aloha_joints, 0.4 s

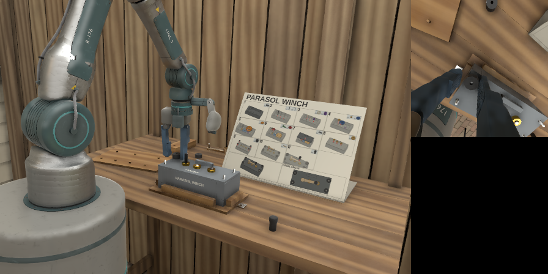R joints -2 16 131 -1 33 152, 423 9 96, 1 -1 -100, 51 -86 1, 36. Torso joints 169. Base. Camera -322 -802 465, 70 66 -27, 70 -72 4
[-0.030, 0.273, 2.281, -0.016, 0.574, 2.654, 0.40, 0.169, 0.000, 0.000, 0.000]

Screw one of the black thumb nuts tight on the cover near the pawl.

[-0.055, 0.267, 2.287, -0.017, 0.532, 1.798, 0.40, 0.169, 0.000, 0.000, 0.000]
